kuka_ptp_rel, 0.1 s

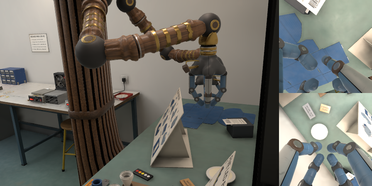R joints 81 61 -89 113 63 -101 -61, 560 -466 334, 0 1 -100, 0 100 1, 24, tips 0 -25 179, 19 0 180, 0 19 179, -19 0 179. L joints 38 38 -88 98 39 -98 145, 585 49 168, 0 1 -100, 0 -100 -1, 15, tips 0 0 179, 34 0 132, 0 -35 132, -34 0 132. Torso joints 596. Base. Camera 507 -1379 629, -22 94 -27, 98 21 -5

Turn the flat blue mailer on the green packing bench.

R: PTP_REL {A1 0.44, A2 -0.03, A3 -0.04, A4 -0.08, A5 0.06, A6 0.19, A7 -0.48}
R: GRIP(11.4)
R: SET_thumb({thumb_x 0.0, thumb_y 1.3, thumb_z -2.4})
R: SET_index({index_x -6.7, index_y 0.0, index_z -3.6})
R: SET_middle({middle_x 0.0, middle_y -6.7, middle_z -3.6})
R: SET_ring({ring_x 6.7, ring_y 0.0, ring_z -3.6})
L: PTP_REL {A1 -0.39, A2 0.01, A3 0.05, A4 0.08, A5 -0.13, A6 -0.19, A7 0.38}
L: GRIP(15.3)
SET_base({forward 8.5, left 24.5, turn_left 1.46})
